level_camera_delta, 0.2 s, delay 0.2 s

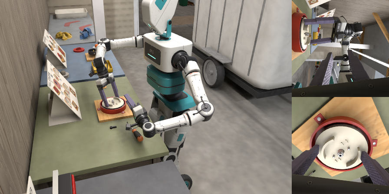R -218 818 1384, 26 96 -14, 45 1 89, 111. L -104 708 1215, -46 -18 87, -15 -95 -27, 39. Base. Camera 1745, 0 50 87, 100 0 0

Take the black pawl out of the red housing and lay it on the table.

R500495501500500500497 L500500500500500500489
